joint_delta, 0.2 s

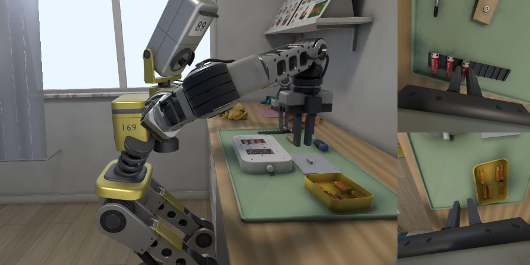R joints 136 61 -116 103 114 -100 -59, 398 -311 163, 0 0 -100, 99 13 0, 17. L joints 92 44 -84 70 88 -97 -60, 543 310 40, 0 0 -100, -100 -8 0, 13. Torso joints 231. Base. Camera 136 -999 383, 1 96 -27, 100 -2 -2

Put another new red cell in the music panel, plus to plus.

R498502499503498503501500 L543491497502521464514487 T502 B500500500
